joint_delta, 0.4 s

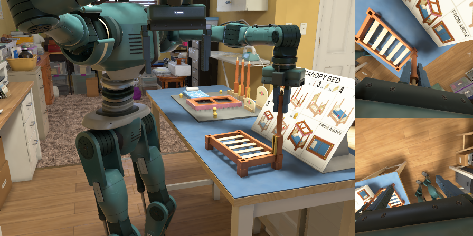R joints 115 60 -95 92 -76 107 -101, 455 -346 361, 0 0 -100, -72 -70 0, 110. L joints 86 3 -82 49 81 -93 128, 587 27 195, 1 1 -100, 99 -13 1, 16. Torso joints 491. Base. Camera 811 -925 462, -50 81 -30, 85 52 -1

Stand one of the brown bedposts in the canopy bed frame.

L499500500501500501501519
